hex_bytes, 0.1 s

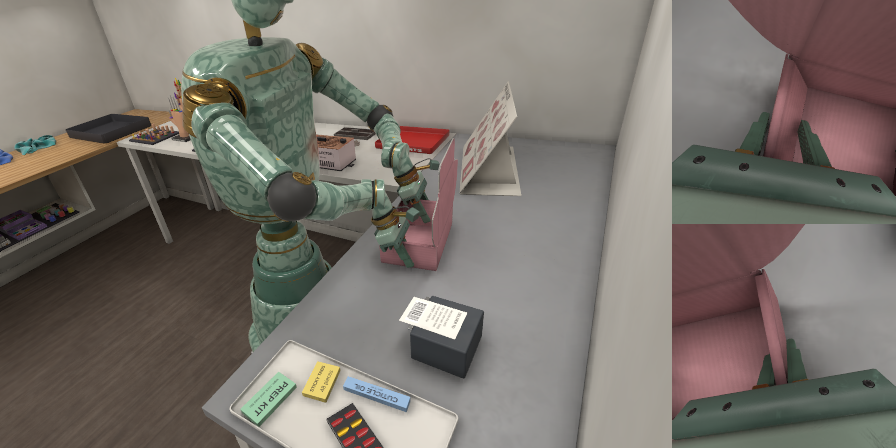R 114 652 835, 39 90 -18, -40 -1 -92, 9. L 199 634 1029, 40 90 -17, -39 0 -92, 41. Base. Camera 671, -7 52 85, 99 13 0

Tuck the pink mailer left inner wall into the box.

800800800800800800FFF7F87DC814800800800BE5800800800
